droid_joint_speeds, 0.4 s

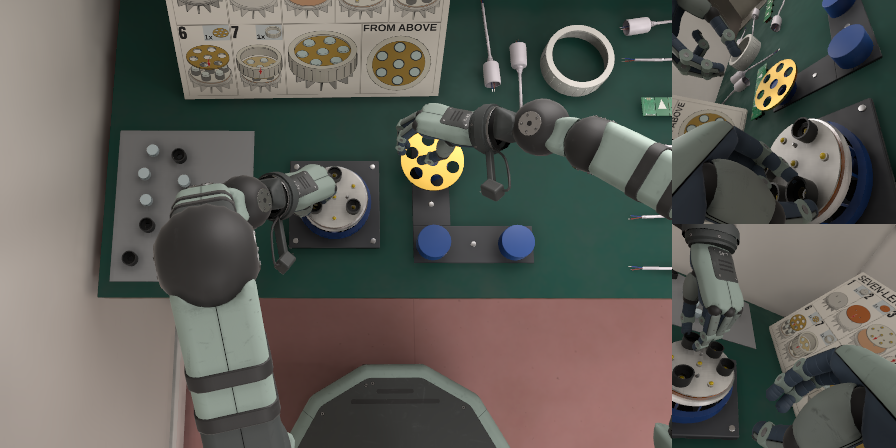R joints 116 19 38 90 -8 -19 -50, 534 19 131, -16 33 -93, 56 81 19, 17, tips 12 25 104, 20 55 105, 5 55 105, -9 34 55. L joints 131 5 -12 113 -39 -1 -60, 475 163 67, 0 0 -100, -57 82 0, 10, tips 13 -23 105, 13 -53 106, 6 -37 57, -8 -35 51. Torso joints 662. Base. Camera 202 140 1106, 23 -1 -97, -1 -100 1

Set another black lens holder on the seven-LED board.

[0.00, 0.00, 0.00, 0.00, 0.00, 0.00, 0.00, 0.78, 0.000, 0.000, 0.000, 0.000, 0.000, 0.000, 0.000, 0.000, 0.000, 0.000, 0.000, 0.000, -0.03, 0.01, 0.00, -0.01, 0.00, 0.02, -0.01, 1.00, 0.000, 0.000, 0.000, 0.000, 0.000, 0.000, 0.000, 0.000, 0.000, 0.000, 0.000, 0.000, 0.000, 0.000, 0.000, 0.000]
